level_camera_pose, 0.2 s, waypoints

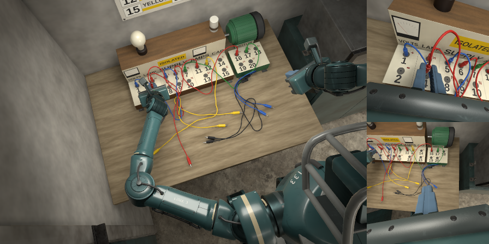R 257 791 417, -24 84 49, 84 -7 54, 0. L -211 1083 539, -22 65 73, 96 0 29, 11. Base. Camera 2051, -7 94 33, 100 8 0
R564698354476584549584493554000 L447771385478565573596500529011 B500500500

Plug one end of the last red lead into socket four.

L447773385478565573596500529000
